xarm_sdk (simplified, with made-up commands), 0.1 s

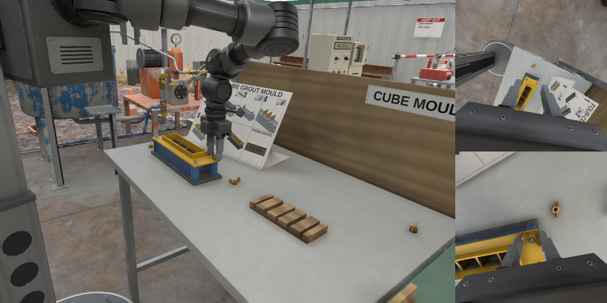R 424 -252 907, 0 0 -100, -28 -96 0, 38. L 446 180 1234, 0 0 -100, 100 -8 0, 40. Base. Camera -309 -849 1277, 75 56 -36, 61 -79 4
right.set_servo_cartesian([424.3, -251.8, 906.9, -180.0, 0.0, -16.2])
right.set_gripper_position(291)
left.set_servo_cartesian([446.3, 180.3, 1233.5, -179.9, 0.1, 85.3])
left.set_gripper_position(311)
base.move(0.0, 0.0, 0.0)

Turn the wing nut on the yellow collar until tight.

right.set_servo_cartesian([424.1, -252.7, 906.6, -180.0, 0.0, -16.3])
right.set_gripper_position(0)
left.set_servo_cartesian([446.3, 180.1, 1233.6, -179.9, 0.1, 85.3])
